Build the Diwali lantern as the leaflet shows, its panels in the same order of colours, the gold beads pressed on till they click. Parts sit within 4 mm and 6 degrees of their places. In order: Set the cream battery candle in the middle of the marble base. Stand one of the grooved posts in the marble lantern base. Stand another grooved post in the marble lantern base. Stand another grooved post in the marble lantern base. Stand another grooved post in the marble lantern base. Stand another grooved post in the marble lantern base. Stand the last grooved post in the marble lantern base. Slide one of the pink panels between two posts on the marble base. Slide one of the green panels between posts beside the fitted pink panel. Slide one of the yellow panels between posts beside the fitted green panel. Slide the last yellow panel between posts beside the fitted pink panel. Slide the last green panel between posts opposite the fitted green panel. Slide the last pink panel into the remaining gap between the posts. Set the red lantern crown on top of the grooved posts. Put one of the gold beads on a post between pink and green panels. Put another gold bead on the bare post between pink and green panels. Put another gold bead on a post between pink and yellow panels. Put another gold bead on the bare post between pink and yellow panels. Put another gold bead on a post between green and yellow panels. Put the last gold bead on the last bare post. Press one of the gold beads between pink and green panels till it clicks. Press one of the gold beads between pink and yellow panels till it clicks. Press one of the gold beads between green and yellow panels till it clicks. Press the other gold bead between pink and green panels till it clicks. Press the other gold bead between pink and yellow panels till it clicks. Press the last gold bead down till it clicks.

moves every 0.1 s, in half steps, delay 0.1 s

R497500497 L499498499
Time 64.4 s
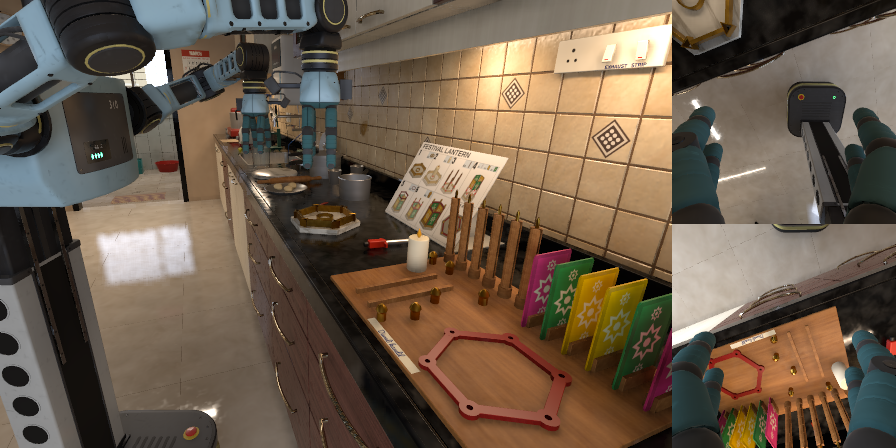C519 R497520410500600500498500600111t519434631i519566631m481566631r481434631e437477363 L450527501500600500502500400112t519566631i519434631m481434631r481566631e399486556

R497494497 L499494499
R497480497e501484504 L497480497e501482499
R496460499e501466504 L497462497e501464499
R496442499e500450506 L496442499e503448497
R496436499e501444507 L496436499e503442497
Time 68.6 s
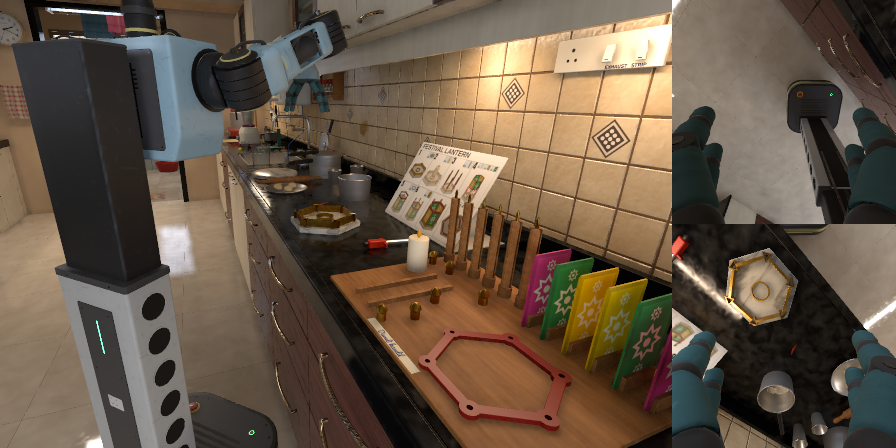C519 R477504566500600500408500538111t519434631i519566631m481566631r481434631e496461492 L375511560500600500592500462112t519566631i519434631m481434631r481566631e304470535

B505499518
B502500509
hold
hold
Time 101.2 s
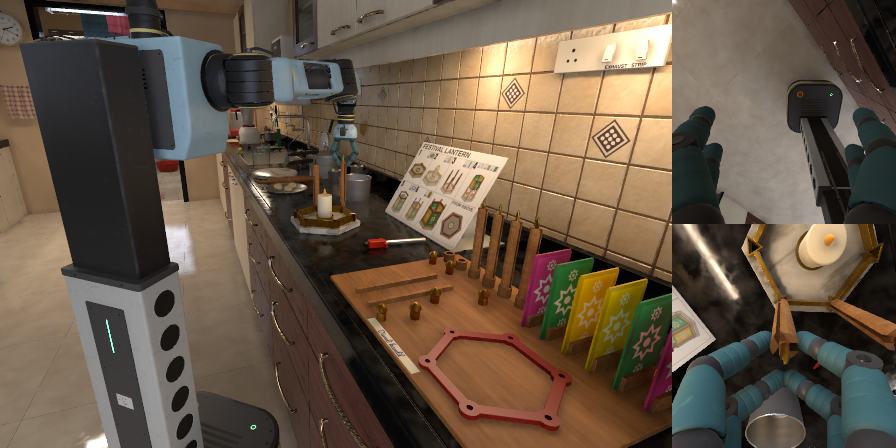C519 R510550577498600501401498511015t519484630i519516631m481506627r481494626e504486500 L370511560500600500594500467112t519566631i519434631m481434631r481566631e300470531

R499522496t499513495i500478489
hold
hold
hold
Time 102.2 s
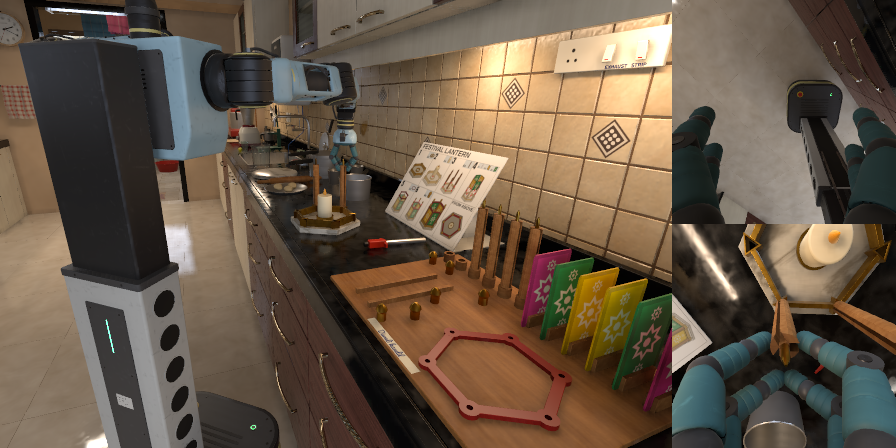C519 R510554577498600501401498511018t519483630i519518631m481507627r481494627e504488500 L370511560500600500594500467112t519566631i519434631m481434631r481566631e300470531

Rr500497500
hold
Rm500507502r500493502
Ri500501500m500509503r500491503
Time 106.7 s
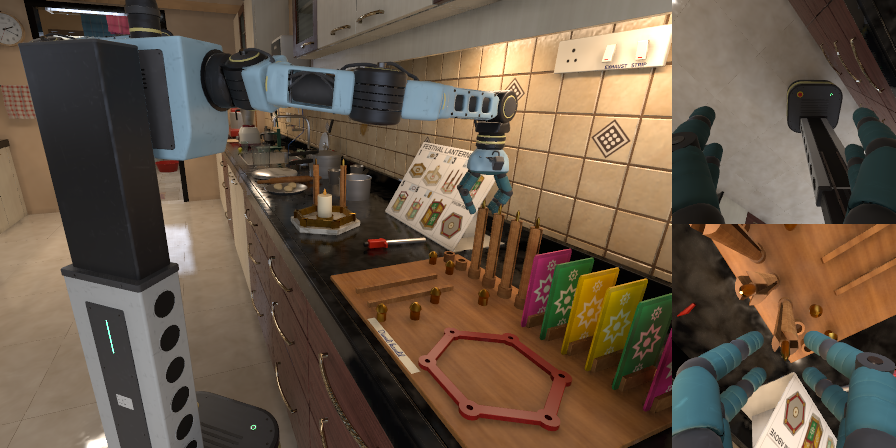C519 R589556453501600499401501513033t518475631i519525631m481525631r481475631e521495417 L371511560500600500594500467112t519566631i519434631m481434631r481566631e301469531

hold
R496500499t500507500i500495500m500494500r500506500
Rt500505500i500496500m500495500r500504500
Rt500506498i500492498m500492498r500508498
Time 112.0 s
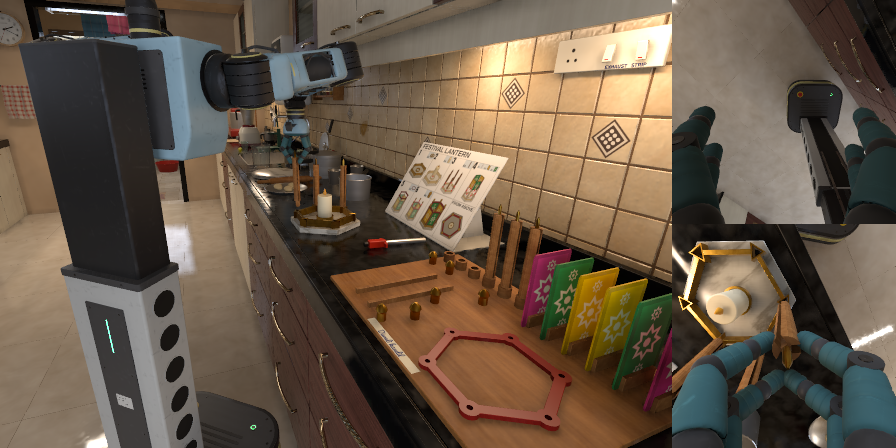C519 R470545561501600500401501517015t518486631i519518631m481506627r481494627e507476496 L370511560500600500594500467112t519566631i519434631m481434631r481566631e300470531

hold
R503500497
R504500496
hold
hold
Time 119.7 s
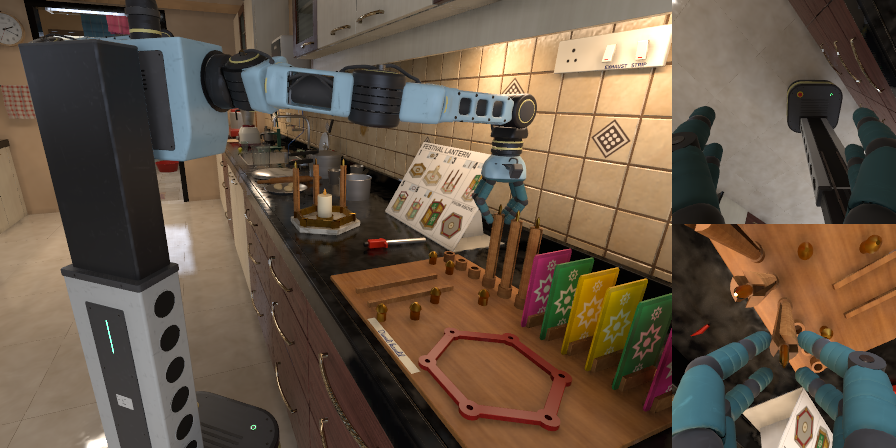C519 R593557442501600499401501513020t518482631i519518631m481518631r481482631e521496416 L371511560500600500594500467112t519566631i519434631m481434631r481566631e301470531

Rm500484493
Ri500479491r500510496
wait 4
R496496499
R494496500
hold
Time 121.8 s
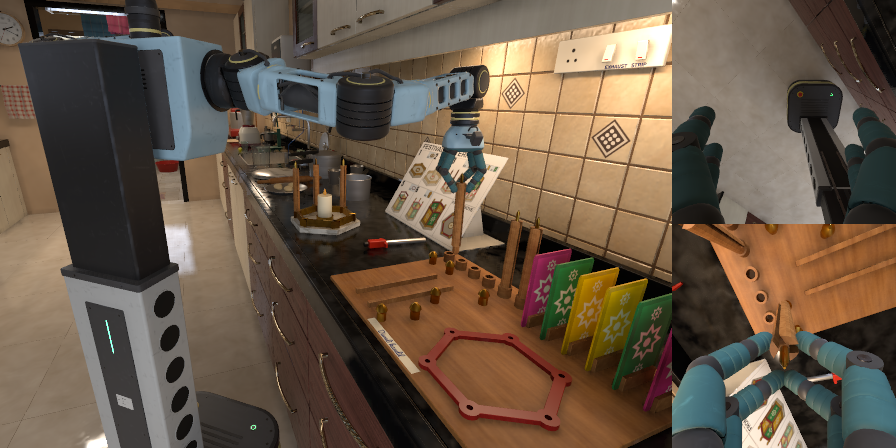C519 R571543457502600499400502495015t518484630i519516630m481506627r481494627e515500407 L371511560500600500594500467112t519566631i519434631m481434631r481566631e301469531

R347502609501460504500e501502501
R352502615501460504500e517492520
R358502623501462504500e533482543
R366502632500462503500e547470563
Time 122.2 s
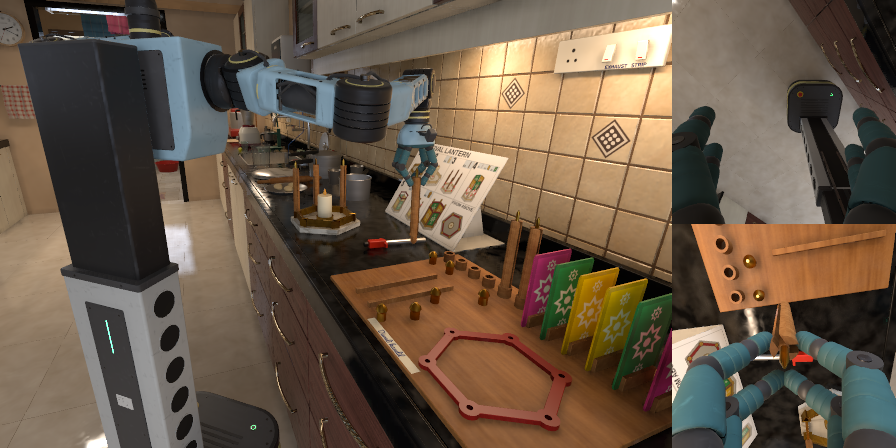C519 R549543475502600499403502474015t518484630i519516630m481506627r481494627e514501406 L371511560500600500594500467112t519566631i519434631m481434631r481566631e301470531

R378502642500462503500
R391502649500460503500
R405502658501460504500
R415504665501460504500
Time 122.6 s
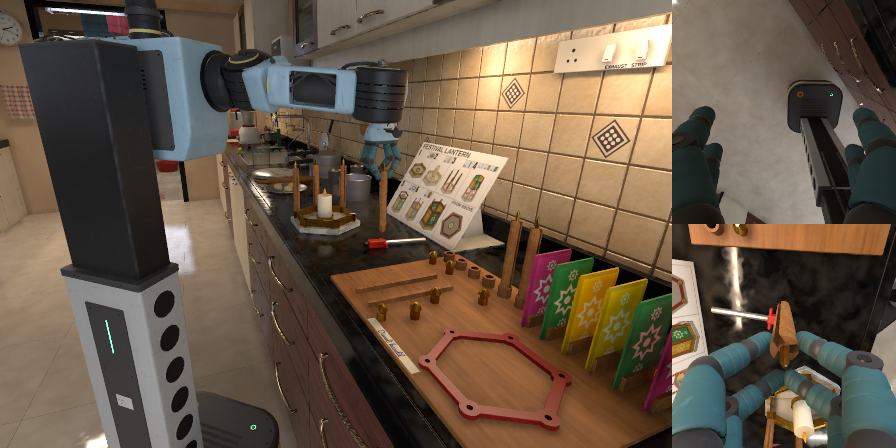C519 R532544496502600498411501455015t518484630i519516630m481506627r481494627e522495419 L371511560500600500594500467112t519566631i519434631m481434631r481566631e301470531

R429502671503462503500
R439502676501462501500e511430684
R447502679501462501500e491440684
R453502676501462501500e471450683
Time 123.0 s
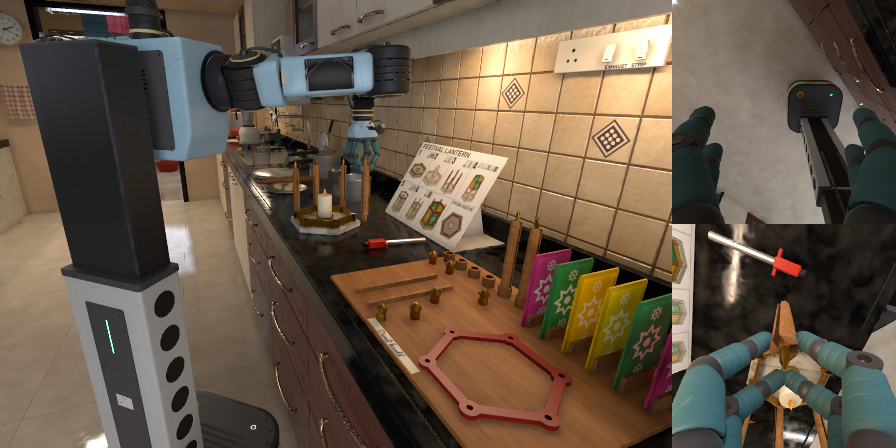C519 R521544523501600498421500438015t518484630i519516630m481506627r481494627e529484444 L371511560500600500594500467112t519566631i519434631m481434631r481566631e301470531

R459502662503466500500
R463500638504470501500
R474500594
R483500552504488499500
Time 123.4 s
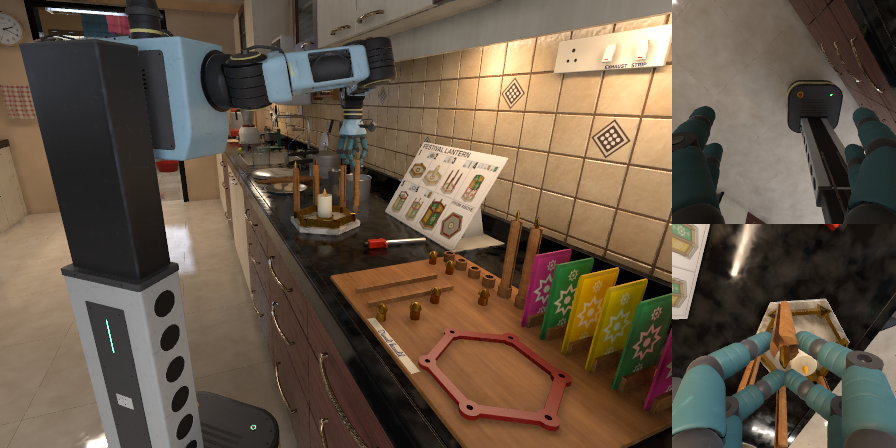C519 R516545547501600498434499425015t518484630i519516630m481506627r481494627e524478470 L370511560500600500594500467112t519566631i519434631m481434631r481566631e301470531

hold
hold
hold
hold
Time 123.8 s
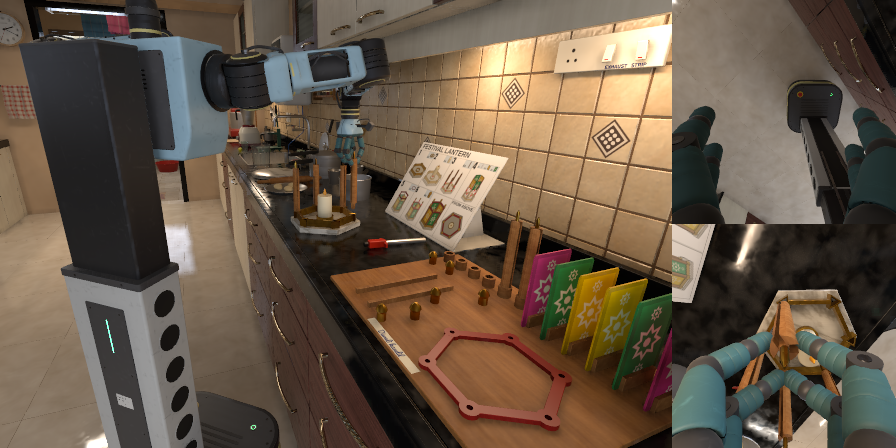C519 R514545551501600499436500423015t518484630i519516630m481506627r481494627e521477476 L370511560500600500594500467112t519566631i519434631m481434631r481566631e300470531

hold
Ri500478490r500510495
R501498496
hold
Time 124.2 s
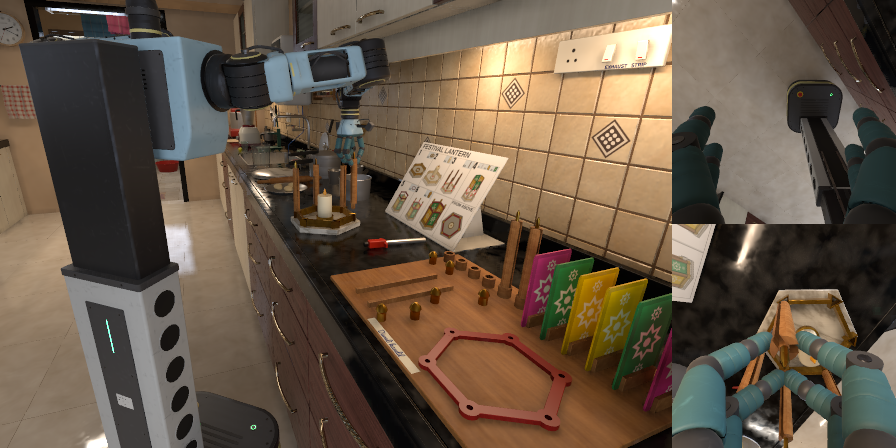C519 R514545552501600499436500423015t518484630i519516630m481506627r481494627e521477476 L370511560500600500594500467112t519566631i519434631m481434631r481566631e300470531

R503498497
hold
hold
hold
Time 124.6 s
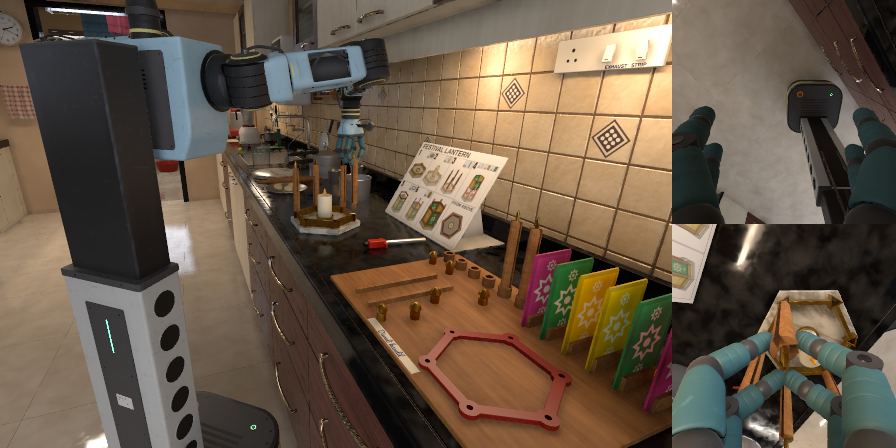C519 R515545551501600499436500423015t518484630i519516630m481506627r481495627e521477476 L370511560500600500594500467112t519566631i519434631m481434631r481566631e300470531

hold
R499514496500504503500
R500530494500506503500
R501540496500506503500
R501540496
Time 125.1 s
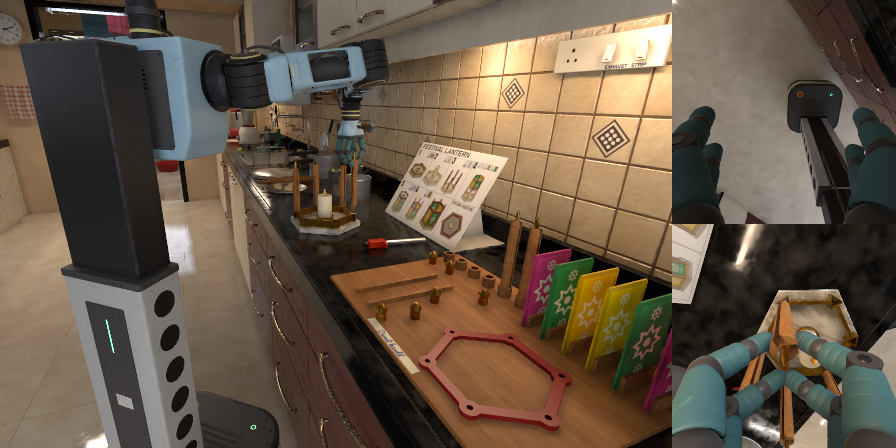C519 R515546551500600499435500424015t518484630i519516630m481506627r481495627e522478476 L370511560500600500594500467112t519566631i519434631m481434631r481566631e300470531

R500538497
R499536499
R499526499
hold
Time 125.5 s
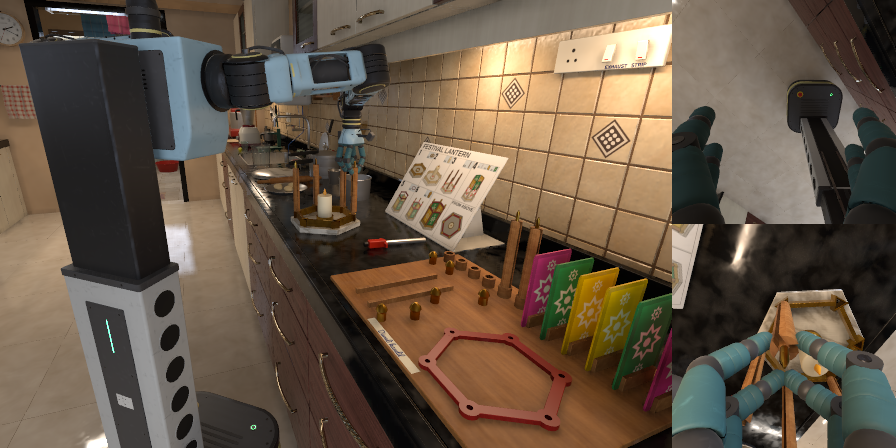C519 R515553551500600499434499425015t518484630i519516630m481506627r481495627e522481477 L371511560500600500594500467112t519566631i519434631m481434631r481566631e300470531

hold
hold
hold
hold
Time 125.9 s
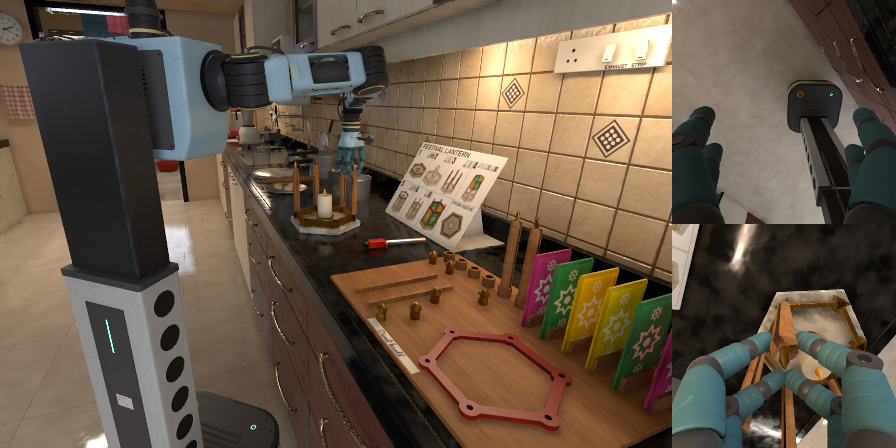C519 R515554551500600499434499425015t518484630i519516630m481506627r481494627e522481477 L370511560500600500594500467112t519566631i519434631m481434631r481566631e300470531

Rt500507498i500488496m500495498r500505498
R500500497t500499500i500500501m500501500r500501500
Rt500498500i500502500m500502500r500498500
Rt500497500i500504500m500503500r500496500
hold
Rt500498500
Rt500499500m500507502r500493502
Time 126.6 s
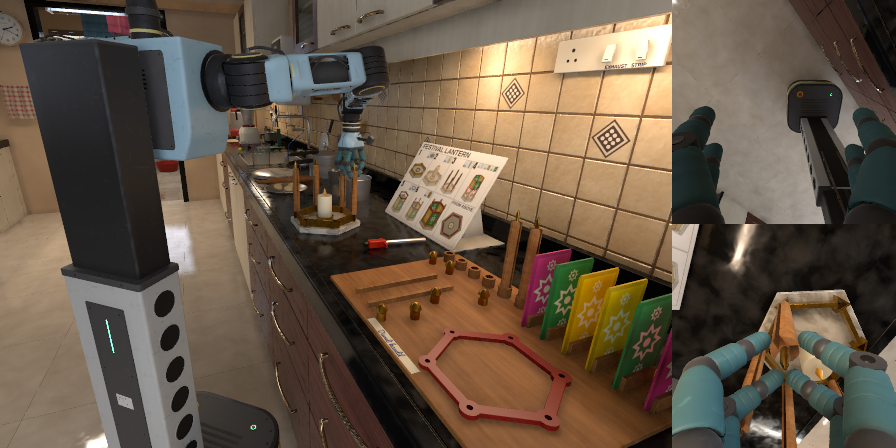C519 R515555551500600499434499425022t518481630i519520631m481509627r481491628e522481477 L371511560500600500594500467112t519566631i519434631m481434631r481566631e301470531

Rm500509503r500491503
R499486499t500495501i500504500m500513503r500487503
R499466499m500510502r500490502
R501436496m500507501r500493501
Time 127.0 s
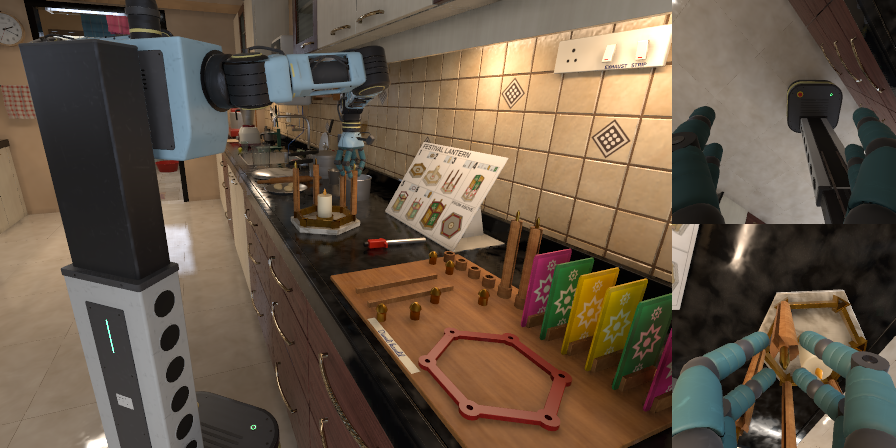C519 R515555551500600499434499425024t518480630i519521631m481516629r481484630e522481477 L370511560500600500594500467112t519566631i519434631m481434631r481566631e300470531

R503406492i500502500m500504501
R522402468500508500500r500498500
R549426430500520500500
R576458397500532500500r500499500
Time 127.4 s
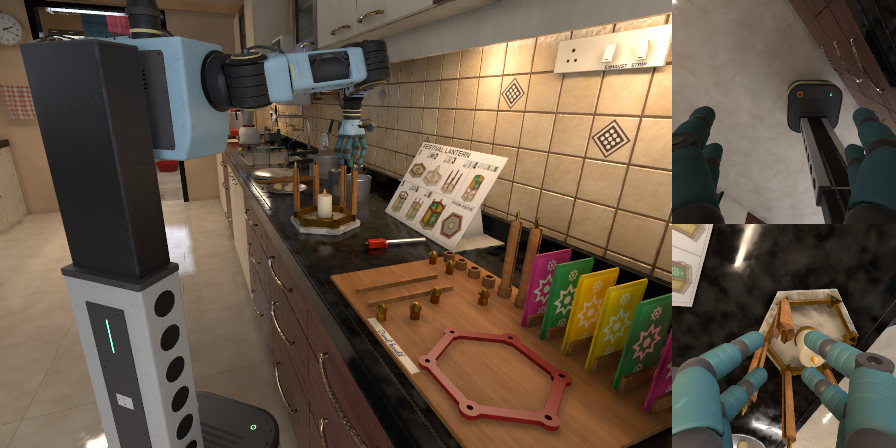C519 R516543550500600500434500425033t518475631i519525631m481524631r481476631e522478474 L370511560500600500594500467112t519566631i519434631m481434631r481566631e300470531

R593486374499540501500
R600500365499542501500
R603506362499544501500
R602508360499544499500
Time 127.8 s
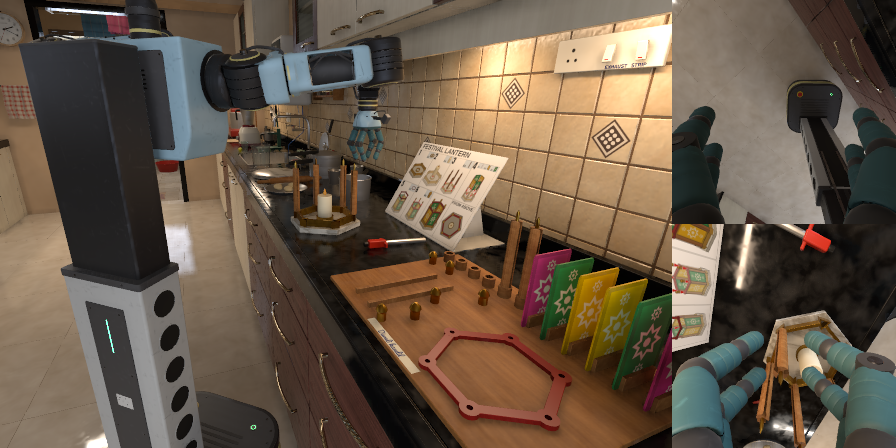C519 R528538534500600500421500439033t518475631i519525631m481525631r481475631e527479457 L371511560500600500594500467112t519566631i519434631m481434631r481566631e300470531

R602508360499544499500
R602508360499544499500
R602508360497544500500
R602510360497546500500
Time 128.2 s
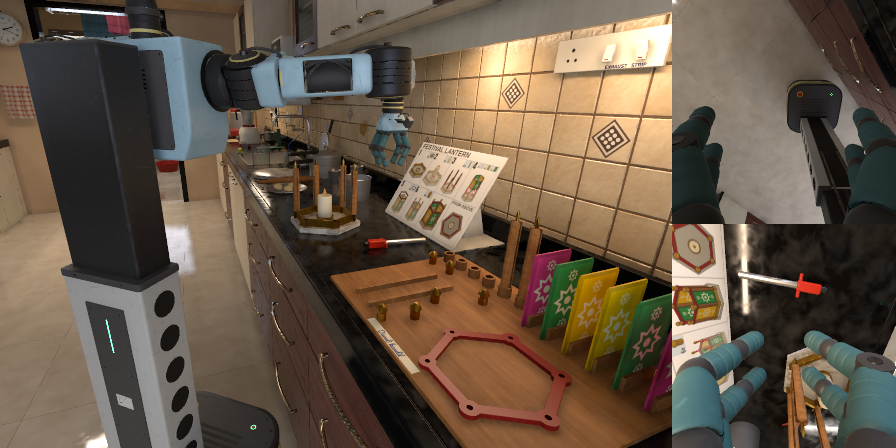C519 R544539513500600501409500458033t518475631i519525631m481525631r481475631e528486438 L371511560500600500594500467112t519566631i519434631m481434631r481566631e300470531

R602510360497546500500e476540423
R603510359499546499500e476540432
R602508360499544499500
R600508359499544499500
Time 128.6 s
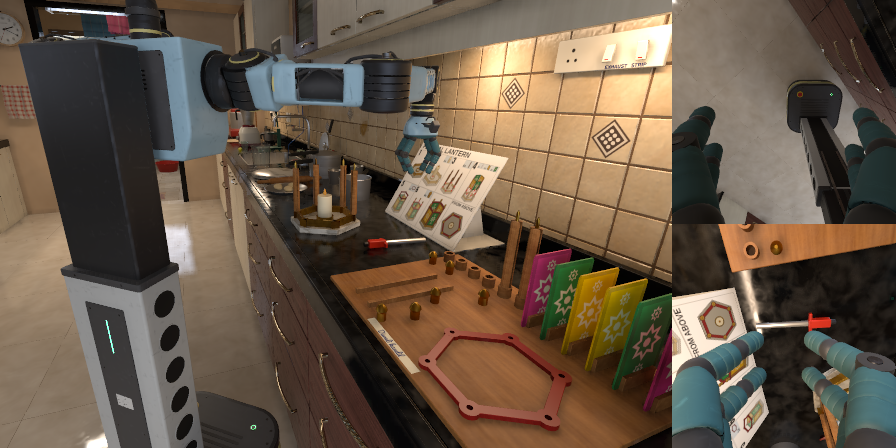C519 R560540492499600501402499481033t518475631i519525631m481525631r481475631e525492424 L371511560500600500594500467112t519566631i519434631m481434631r481566631e301470531

R600510359499544499500
R594508367499542499500
R584506383499538499500
R563506409499528499500e497504494
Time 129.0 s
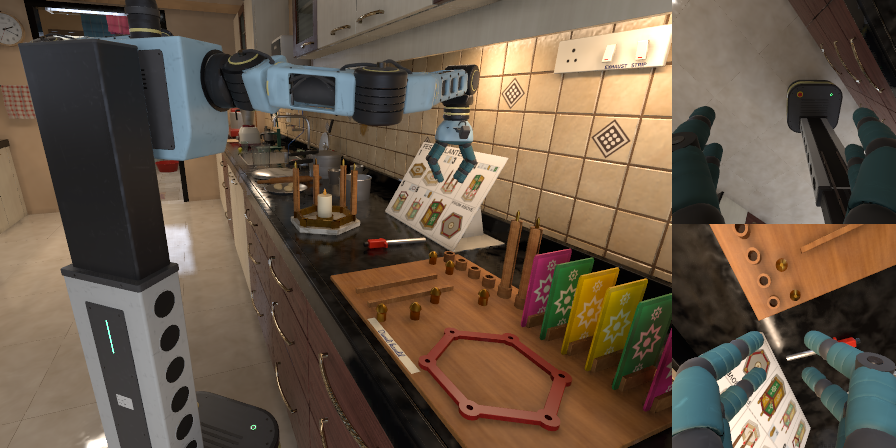C519 R576541472499600501400499504033t518475631i519525631m481525631r481475631e522495418 L371511560500600500594500467112t519566631i519434631m481434631r481566631e301469531

R538502444e500506500
hold
R504500487497504497500
hold
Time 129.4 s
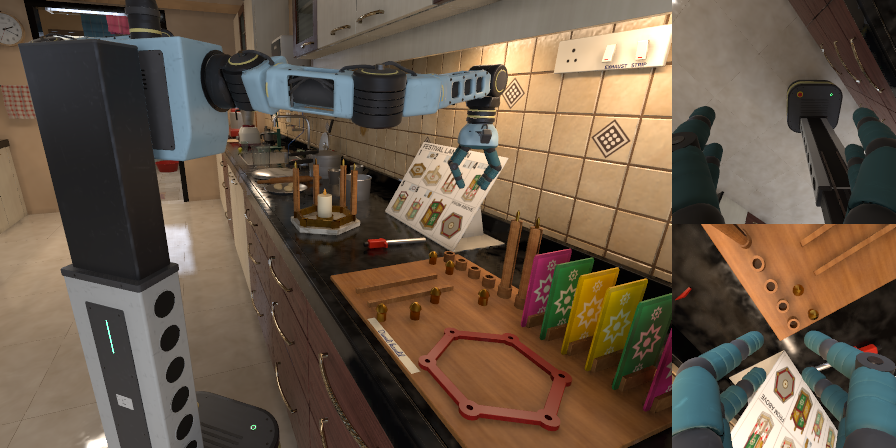C519 R584542461499600501401499516033t518475631i519525631m481525631r481475631e521496417 L371511560500600500594500467112t519566631i519434631m481434631r481566631e301470531

hold
hold
R499498499500500500500 B497497500
B488489500
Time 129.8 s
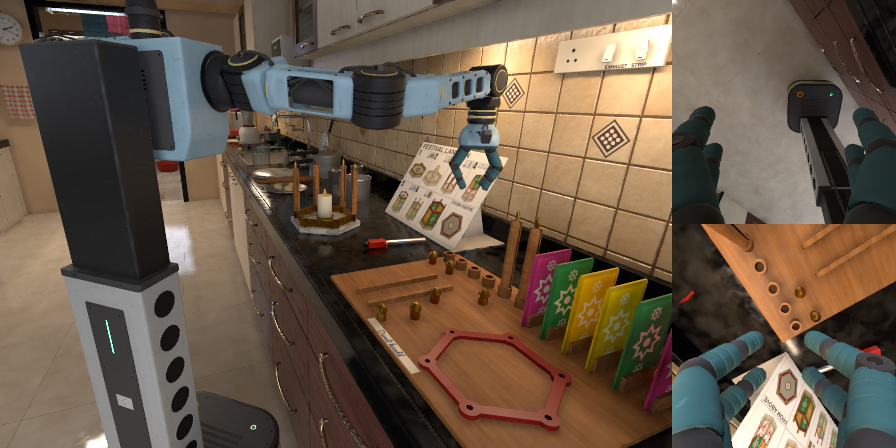C519 R584542460500600500401500517033t518475631i519525631m481525631r481475631e521496417 L371511560500600500594500467112t519566631i519434631m481434631r481566631e301470531

B477479501
B467469502
B461463502
B459462501
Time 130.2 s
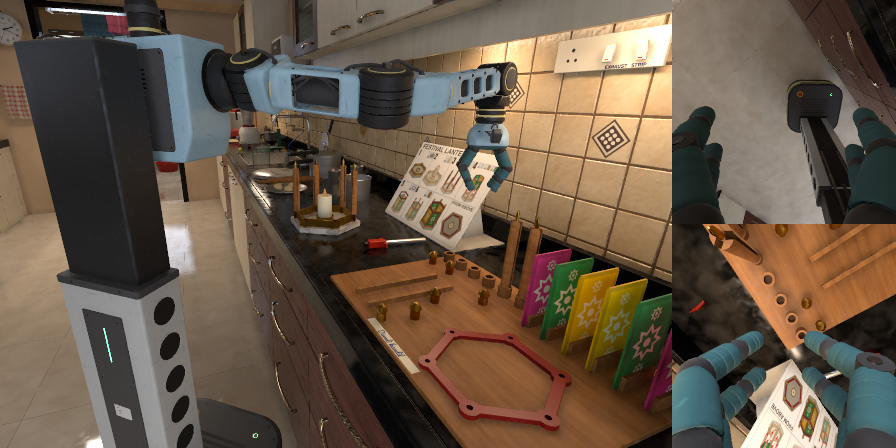C519 R588542451500600500401500516033t518475631i519525631m481525631r481475631e526496406 L374511550501600499595499467112t519566631i519434631m481434631r481566631e305470520

B464467501
B473475501
B485486501
hold
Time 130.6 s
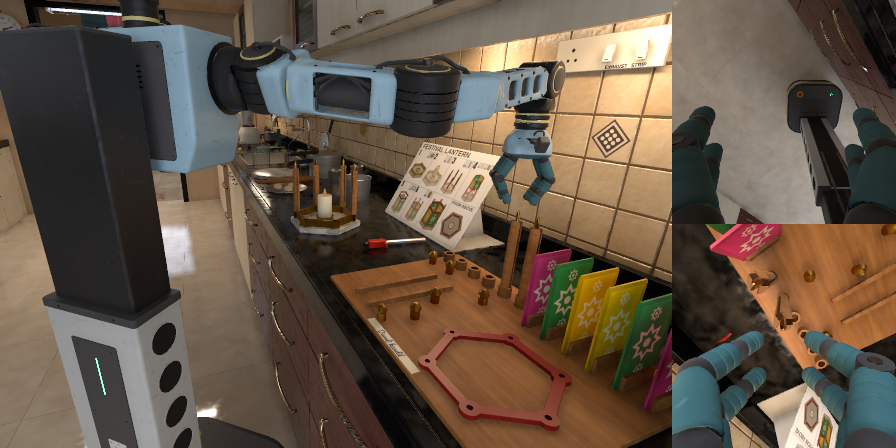C519 R598543430499600501401499516033t518475631i519525631m481525631r481475631e535496388 L384510528500600501595500468112t519566631i519434631m481434631r481566631e313470501

hold
hold
hold
hold
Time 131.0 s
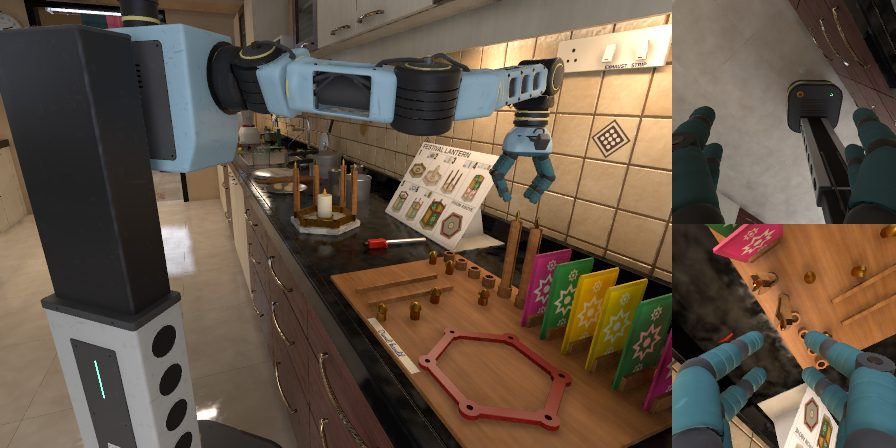C519 R597542432500600500401500516033t518475631i519525631m481525631r481475631e535496387 L383511530500600500595499468112t519566631i519434631m481434631r481566631e313470500

hold
hold
hold
hold
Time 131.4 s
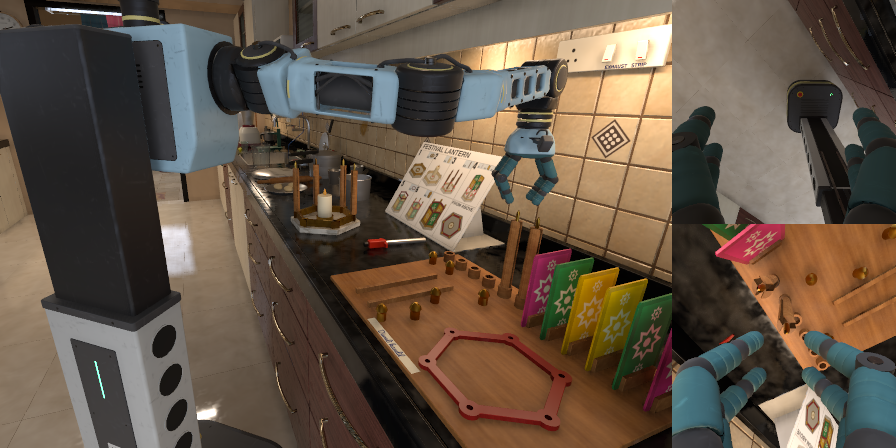C519 R598542430500600500401500516033t518475631i519525631m481525631r481475631e535496387 L384511528500600500595500468112t519566631i519434631m481434631r481566631e314470500

R494522503500498500500
R493546501500494500500
R494562500 L499498496
R494564500500496497500
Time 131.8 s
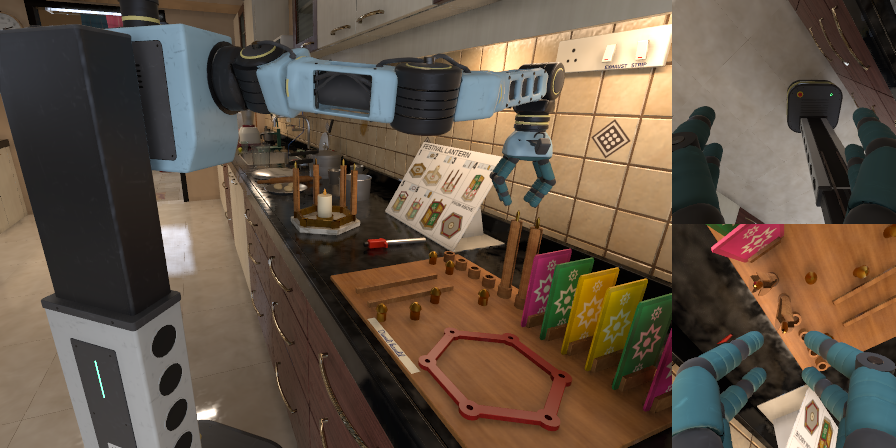C519 R597544431500600500401500515033t518475631i519525631m481525631r481475631e535496387 L383511529500600500595500468112t519566631i519434631m481434631r481566631e314470500

R496556499
R496546499
R496532499
hold
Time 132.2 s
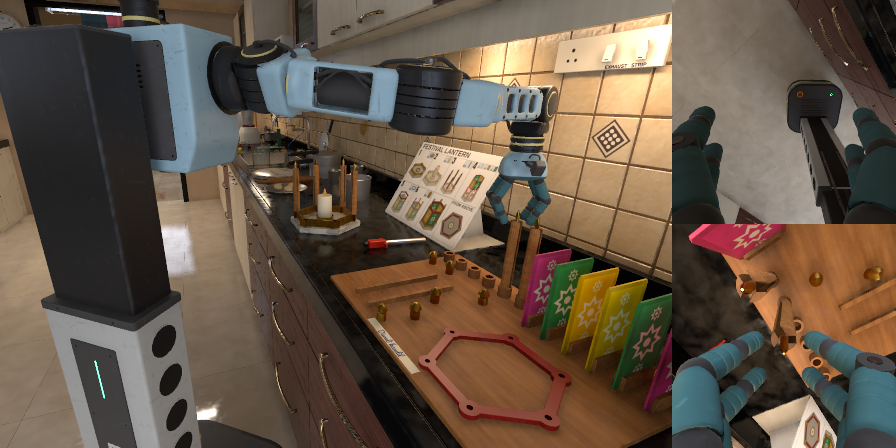C519 R597554431501600500401501513033t518475631i519525631m481525631r481475631e535497386 L384511529500600500595500468112t519566631i519434631m481434631r481566631e314470500

hold
Rt500507500i500494500m500494500r500506500
Rt500505500i500496500m500496500r500504500
Rt500506498i500492498m500492498r500508498
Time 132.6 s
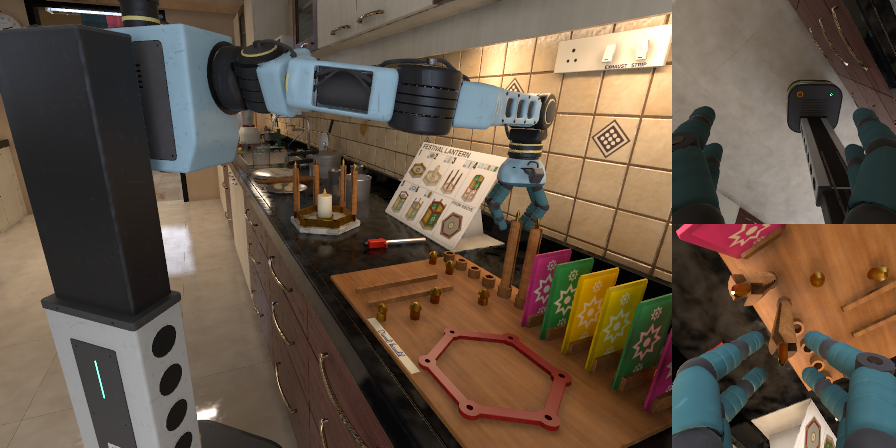C519 R597557431501600500401501513031t518477631i519524631m481524631r481476631e535497386 L384511529500600500595500468112t519566631i519434631m481434631r481566631e314470500

Rt500505500i500496500m500495500r500504500
Ri500496500m500495500r500504500
Rt500498501i500502501r500503501
Rm500496501r500504501
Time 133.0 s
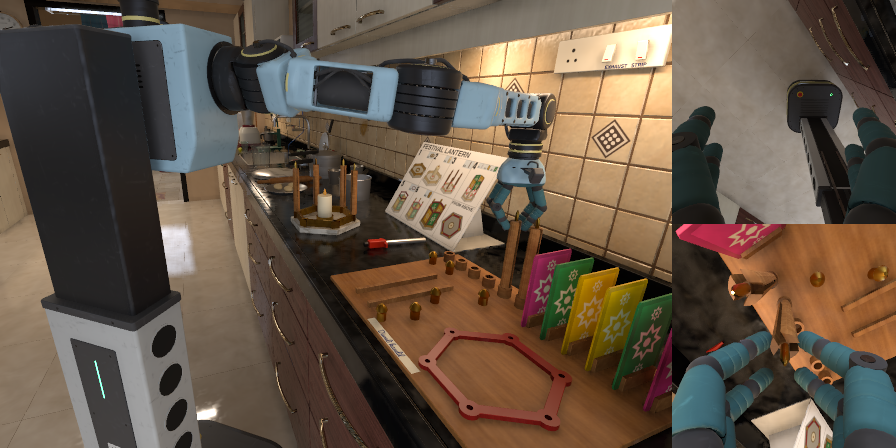C519 R597557431501600500401501513019t518483631i519519631m481517631r481483631e535497386 L384511529500600500595500468112t519566631i519434631m481434631r481566631e314470500

Rt500504499i500496499m500497499r500503499
Rt500512496i500486495m500489495r500511495
Rt500516494i500478491m500482491r500518491
Rt500515493i500477490m500482491r500517491
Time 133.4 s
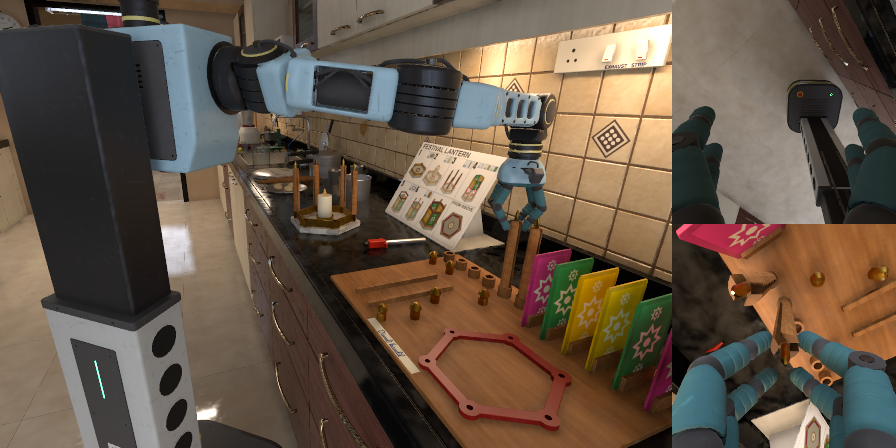C519 R597557431501600500401501513017t518484631i519518631m481512630r481488630e535497386 L384511529500600500595500468112t519566631i519434631m481434631r481566631e314470500

Rt500515494i500477490r500512494
Rm500489494
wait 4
R496496499
hold
hold
hold
R497478500
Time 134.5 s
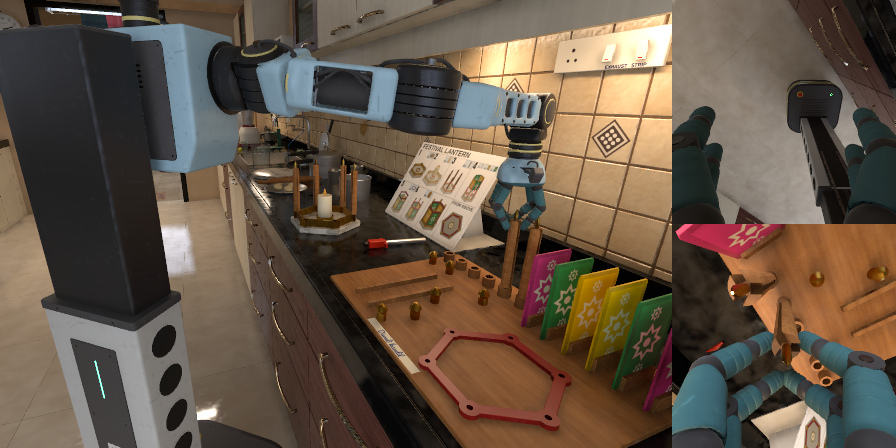C519 R597557431501600500401501513015t518486630i519518631m481505627r481494627e535497386 L384511529500600500595500468112t519566631i519434631m481434631r481566631e314470500

R496458501
R489430505500498500500e500502500
R474414516500496500500e500504500
R443428544500488500500
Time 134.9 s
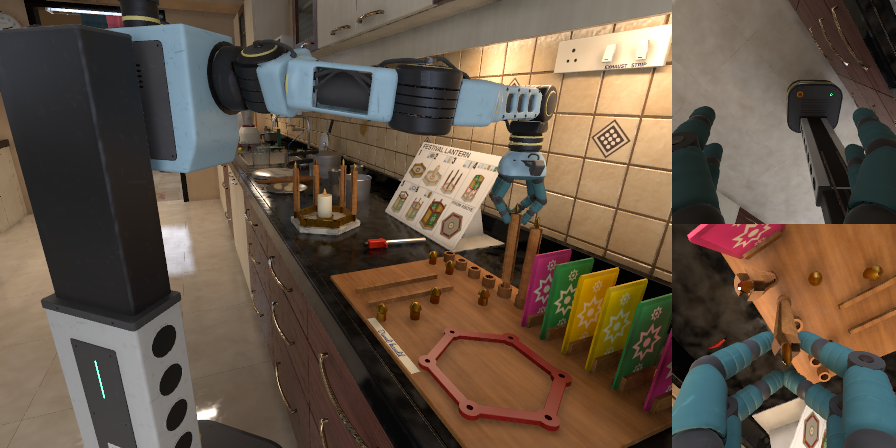C519 R597553431501600500401501513015t518486630i519518631m481505627r481494627e534497386 L384511529500600500595500468112t519566631i519434631m481434631r481566631e314470500

R408454575500480500500
R382478597499472501500
R368492608499468501500e504496507
R361498612500468503500e508494514
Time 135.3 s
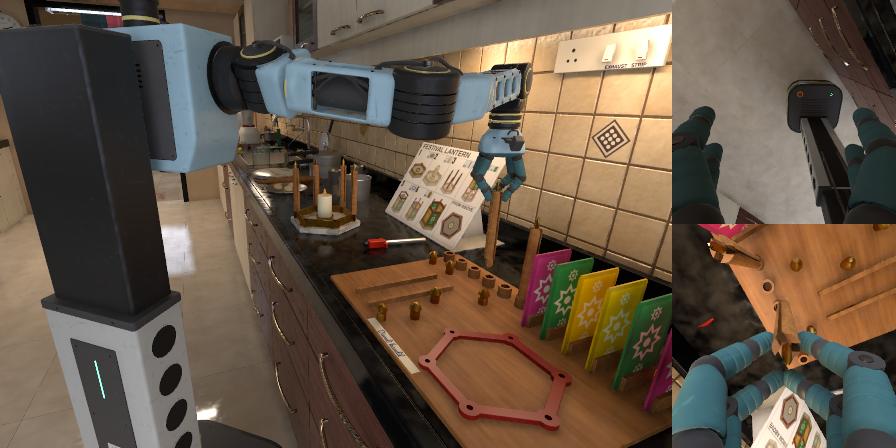C519 R586543441502600500400502505015t518486630i519518631m481505627r481494627e534497385 L384511529500600500595500468112t519566631i519434631m481434631r481566631e314470500

R359500613500468503500e515490527
R359500613501468501500
R358500612501468504500
R358502612501466504500
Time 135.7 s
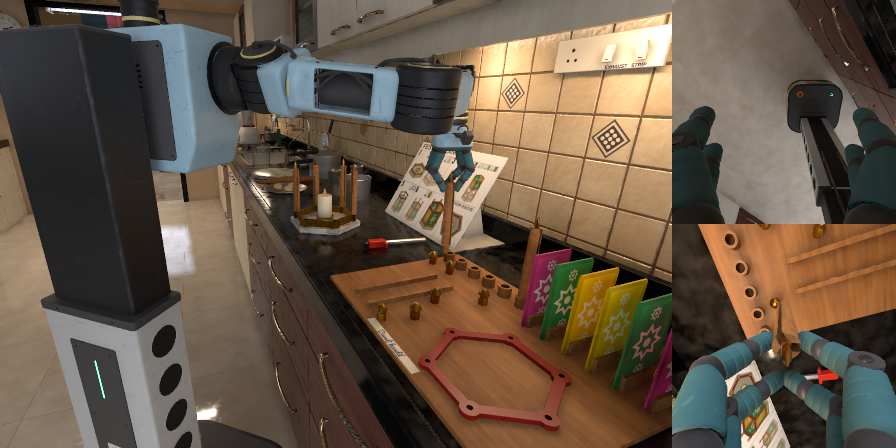C519 R568543456502600499401502490015t518486630i519518631m481505627r481494627e536496388 L384511529500600500595500468112t519566631i519434631m481434631r481566631e314470500

R356502613501466504500
R358502612500466503500
R359502613501468501500
R359502613501468501500e515442625
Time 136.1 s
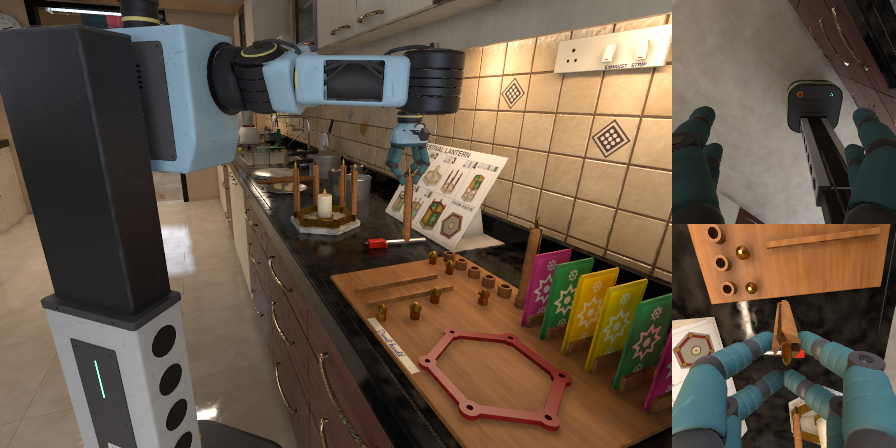C519 R545543476501600499404501471015t518486630i519518631m481505627r481494627e540490400 L384511529500600500595500468112t519566631i519434631m481434631r481566631e314470500

R356502613501468501500e504442637
R358502612500468503500e490438648
R358502612500468503500
R359502613501468504500
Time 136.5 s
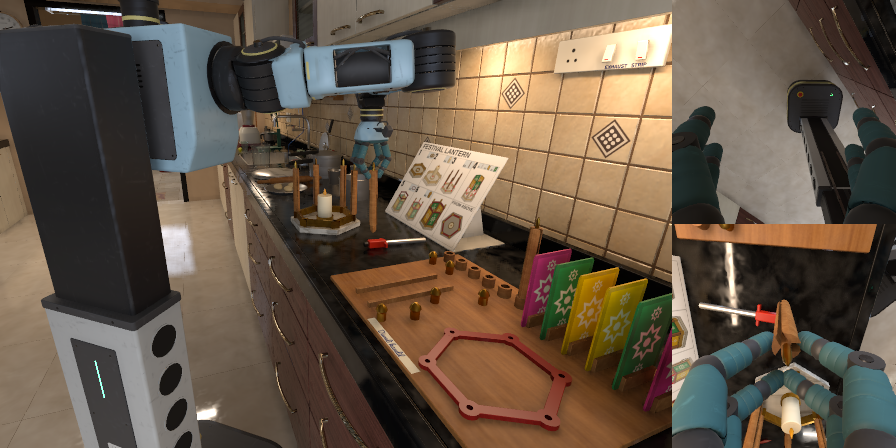C519 R524543494502600499411501455015t518486630i519518631m481505627r481494627e542481420 L383511529500600500595500468112t519566631i519434631m481434631r481566631e314470500

R359502613503468503500
R359502613503466503500
R359502613501466501500
R356502613501466501500
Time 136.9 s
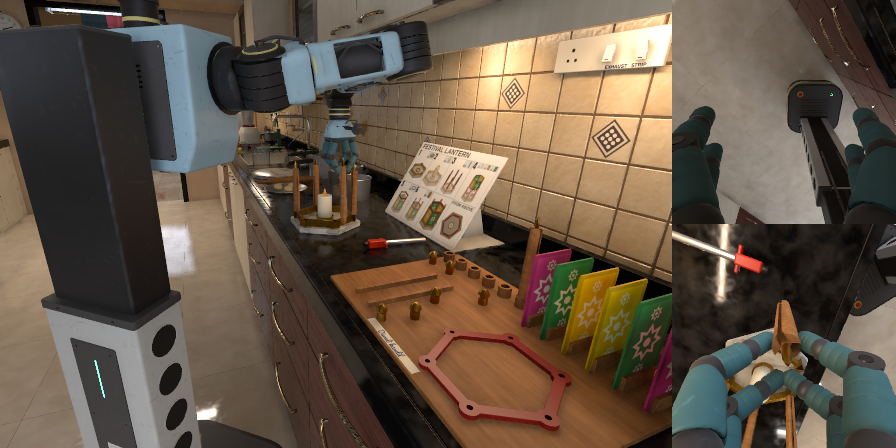C519 R506543509501600499418501442015t518486630i519518631m481505627r481494627e535475444 L383511529500600500595500468112t519566631i519434631m481434631r481566631e314470500

R359502610501468501500
R371502599503472503500t500513495e397504613
R391500583503476503500
R425500555503484503500
